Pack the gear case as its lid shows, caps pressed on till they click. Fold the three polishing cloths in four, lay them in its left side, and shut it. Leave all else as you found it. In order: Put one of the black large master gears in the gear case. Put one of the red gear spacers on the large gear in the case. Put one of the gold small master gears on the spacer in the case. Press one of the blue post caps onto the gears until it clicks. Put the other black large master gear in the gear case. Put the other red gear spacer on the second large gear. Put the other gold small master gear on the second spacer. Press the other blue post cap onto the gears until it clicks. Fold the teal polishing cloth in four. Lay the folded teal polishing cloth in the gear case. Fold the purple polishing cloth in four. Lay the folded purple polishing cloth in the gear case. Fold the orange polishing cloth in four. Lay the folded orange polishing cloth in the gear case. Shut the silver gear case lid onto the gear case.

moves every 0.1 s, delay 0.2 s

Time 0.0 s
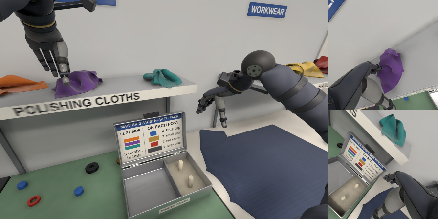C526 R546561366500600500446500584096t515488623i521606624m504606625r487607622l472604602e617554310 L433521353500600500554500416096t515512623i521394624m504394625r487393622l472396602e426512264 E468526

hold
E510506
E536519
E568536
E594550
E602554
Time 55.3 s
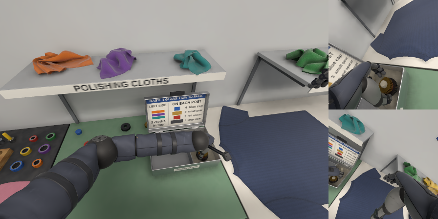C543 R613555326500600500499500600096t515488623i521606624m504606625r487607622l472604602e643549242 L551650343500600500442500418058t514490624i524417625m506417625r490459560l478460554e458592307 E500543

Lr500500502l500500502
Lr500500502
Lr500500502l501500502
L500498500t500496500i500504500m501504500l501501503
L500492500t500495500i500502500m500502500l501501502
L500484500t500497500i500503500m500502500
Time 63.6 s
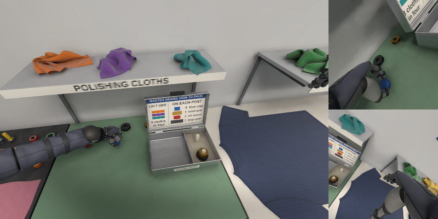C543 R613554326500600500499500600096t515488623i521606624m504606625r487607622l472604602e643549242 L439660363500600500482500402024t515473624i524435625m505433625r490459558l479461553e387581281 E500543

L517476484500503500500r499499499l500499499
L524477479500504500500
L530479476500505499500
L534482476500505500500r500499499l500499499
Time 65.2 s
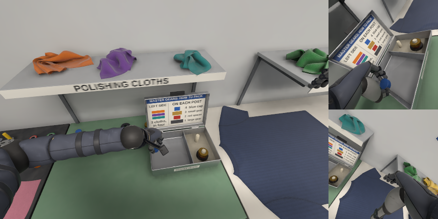C543 R613555326500600500499500600096t515488623i521606624m504606625r487607622l472604602e643550242 L496636339500600500455500411024t515473624i524435625m505433625r490457556l478458550e406583298 E500543

L546501500500504500500e541505514
L545501501500504500500e541503512
L543502502501504500500e539503509
L539502502501504500500e535502506
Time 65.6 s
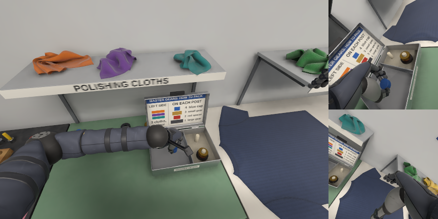C543 R613555326500600500499500600096t515488623i521606624m504606625r487607622l472604602e643550242 L517637340500600500450500414024t515473624i524435625m505433625r490457556l478458550e424586306 E500543

Re500499499 L534502502500503499500e532501504
L530502503500503499500
L527502503500503500500
L524502503
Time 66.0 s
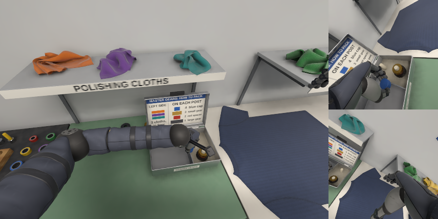C543 R613555326500600500499500600096t515488623i521606624m504606625r487607622l472604602e643550242 L534638341500600500445500417024t515473624i524435625m505433625r490457556l478458550e440587309 E500543

L520504503
L517506503
L514507502
L510507502
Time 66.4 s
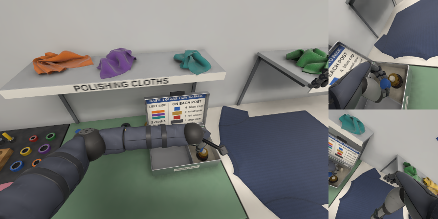C543 R613555326500600500499500600096t515488623i521606624m504606625r487607622l472604602e643549242 L544639342500600499443499418024t515473624i524435625m505433625r490457556l478458550e451587310 E500543

L507505501
L505503500
hold
hold
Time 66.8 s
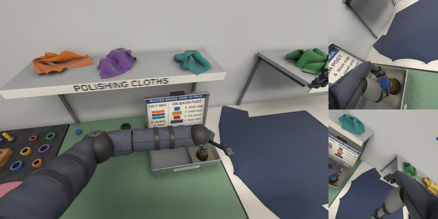C543 R613555326500600500499500600096t515488623i521606624m504606625r487607622l472604602e643549242 L550642343500600500443499418024t515473624i524435625m505433625r490457556l478458550e456588309 E500543

Lt502473491i497515495
hold
L500500500
hold
L500501500501501500500
L500503500
L500504501500500500500
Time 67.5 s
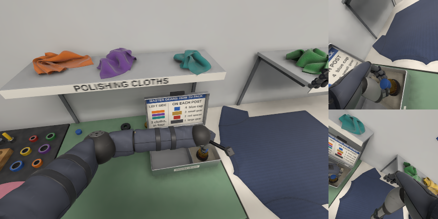C543 R613555326500600500499500600096t515488623i521606624m504606625r487607622l472604602e643549242 L551642343500600500443500418024t515473624i523435625m505433625r490457556l478458550e457588309 E500543

L500503501
L500502500
L499503500
L499503500
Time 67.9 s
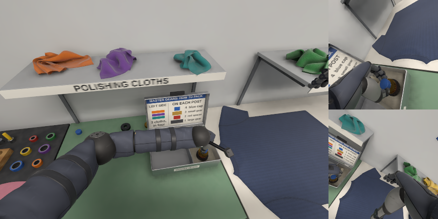C543 R613555326500600500499500600096t515488623i521606624m504606625r487607622l472604602e643549242 L551644343500600500442500418024t515473624i523435625m505433625r490457556l478458550e457589308 E500543

L500503500
L500504500
hold
L500502499
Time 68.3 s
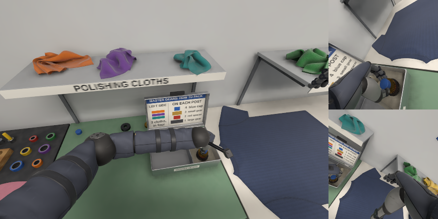C543 R613555326500600500499500600096t515488623i521606624m504606625r487607622l472604602e643549242 L551645343500600500442500418024t515473624i523435625m505433625r490457556l478458550e457590308 E500543

hold
hold
hold
L500502499
